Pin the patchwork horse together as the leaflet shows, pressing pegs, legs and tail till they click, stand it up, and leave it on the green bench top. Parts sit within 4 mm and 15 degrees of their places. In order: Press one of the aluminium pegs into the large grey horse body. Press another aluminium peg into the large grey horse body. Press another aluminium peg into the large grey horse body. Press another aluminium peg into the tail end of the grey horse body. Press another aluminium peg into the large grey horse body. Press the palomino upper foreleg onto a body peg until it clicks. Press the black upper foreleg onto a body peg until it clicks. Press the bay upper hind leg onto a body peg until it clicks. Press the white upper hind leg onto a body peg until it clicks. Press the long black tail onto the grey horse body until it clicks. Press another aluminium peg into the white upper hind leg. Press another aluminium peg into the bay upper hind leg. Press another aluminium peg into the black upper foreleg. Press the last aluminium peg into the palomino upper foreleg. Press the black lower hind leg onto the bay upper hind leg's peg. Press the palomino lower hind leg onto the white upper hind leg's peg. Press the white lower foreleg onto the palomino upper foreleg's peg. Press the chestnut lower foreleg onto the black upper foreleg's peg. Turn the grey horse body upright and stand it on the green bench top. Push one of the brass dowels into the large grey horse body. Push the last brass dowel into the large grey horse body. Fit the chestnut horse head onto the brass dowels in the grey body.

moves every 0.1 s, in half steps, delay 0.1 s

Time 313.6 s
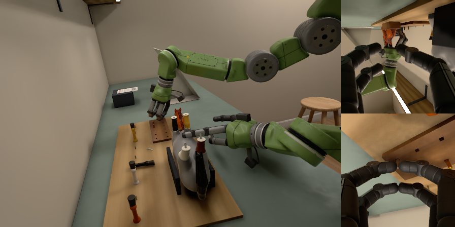C522 R476583442466593512467500406001t519491631i518509631m482507631r482493630e572536420 L522570381440521577421494439021t518504645i518467647m482467646r482610622e636560320

hold
Ri500487492m500487492r500513492
R498496498t499509495r500512493
R500490498
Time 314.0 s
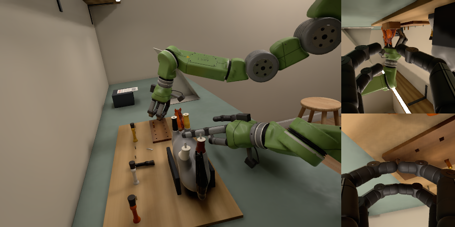C522 R476583442466593512467500406000t519492630i518507630m482505629r482494629e572536420 L522570381440521577421494439021t518504645i518467647m482467646r482610622e636560320

R500482498
R500476500
R500474500
R500476498
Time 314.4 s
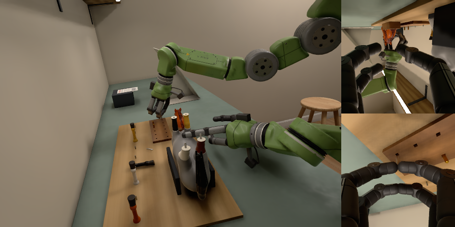C522 R476580442466593512466500406000t518493630i518507630m482505629r482494629e572535420 L522570381440521577421494439021t518504645i518467647m482467646r482610622e636560320

R498484498
hold
hold
hold
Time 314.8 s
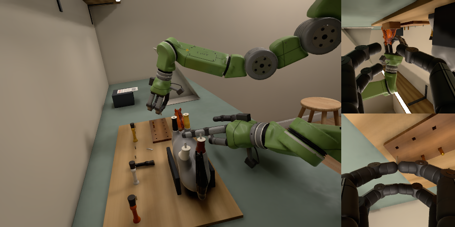C522 R476576442466593512466500406000t518493630i518508630m482505629r482494629e571534420 L522570381440521577421494439021t518504645i518467647m482467646r482610622e636560320

R503492484500498500500
R507484464500494500500
R512474445500488500500
R514468431500486500500
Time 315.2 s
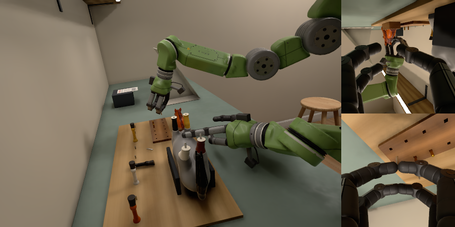C522 R477574438466593511469500405000t518493630i518508630m482505629r482494629e572534419 L522570381440521577421494439021t518504645i518467647m482467646r482610622e636560320

R516462419500484500500
R517458409500482500500
R519456407500482500500e513486469 Le498500500
R519456407500482498500
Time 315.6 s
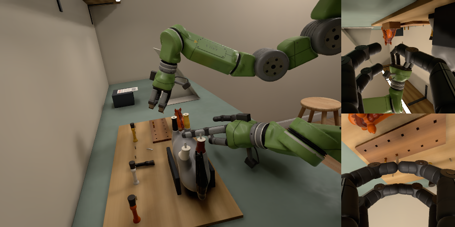C522 R481565420464593507481500402000t518493630i518508630m482505629r482494629e575534413 L522570381440521577421494439021t518504645i518467647m482467646r482610622e636560320

R519456407500480498500
R517456407500480500500
R517456409498482500500
R519456409498482498500t501508494i499487492
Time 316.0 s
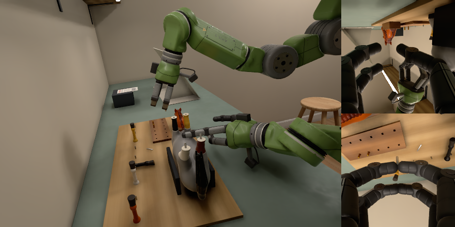C522 R485555400463593502495501400000t518493630i518508630m482505629r482494629e577531407 L522570381440521577421494439021t518504645i518467647m482467646r482610622e635560320

R519456407500480498500i499487492
R517456407500480500500i499487492
R517458409498482500500i499487492
R517460413498482498500i499487492
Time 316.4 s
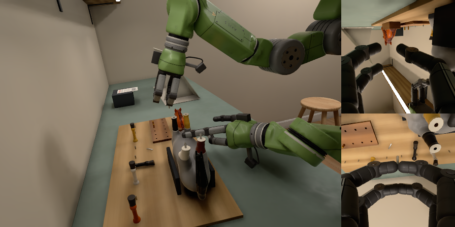C522 R490546380464593497509501400000t519493630i518508630m482505629r482494629e576527400 L522570381440521577421494439021t518504645i518467647m482467646r482610622e636560320

R513482435500486498500i499487492 Lr500497503
R507506464500492500500i499487492
R501520486i499487492
R498522498i499487492 Lr500498502
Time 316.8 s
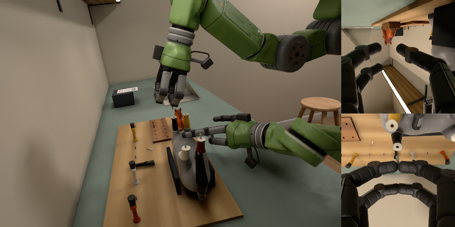C522 R492543368464593494518501402000t519493630i518508630m482505629r482494629e576524394 L522570381440521577421494440021t518504645i518467647m482467646r482609622e635560320

R498516502i499487492
R500510500i499487492
R500506500i499487492
Ri499487492
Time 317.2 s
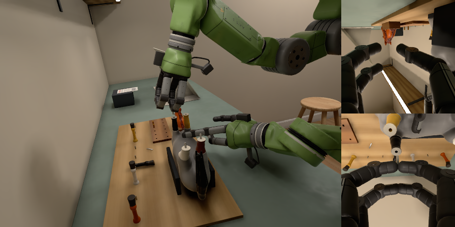C522 R492546368464593494518500402000t519493630i518508630m482505629r482494629e577526395 L522570381440521577421494439021t518504645i518467647m482467646r482609622e636560320

Ri499487492
Ri499487492
Ri499487492
Ri499487492
Ri499487492
R498500502i499487492
Ri499487492
Ri499487492
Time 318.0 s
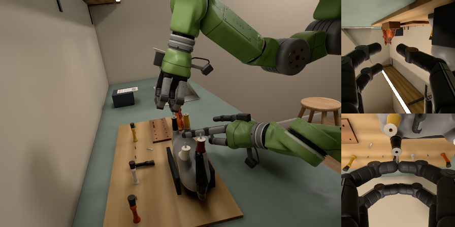C522 R492546368464593494518500402000t519493630i518508630m482505629r482494629e577526395 L522570381440521577421494439021t518504645i518467647m482467646r482609622e636560320

Ri499487492
Ri499487492
R500504500i499487492
R502508502i499487492
R502508502i499486492
R500506502i499486492
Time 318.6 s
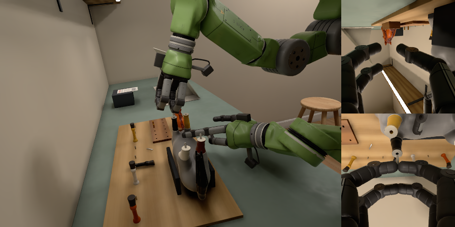C522 R492547368464593494518500402000t519493630i518508630m482505629r482494629e577527395 L522570381440521577421494439021t518504645i518467647m482467646r482609622e636560320

R498506500i499486492
R498506500i499487492
R500506500i499487492
R500506500i499487491
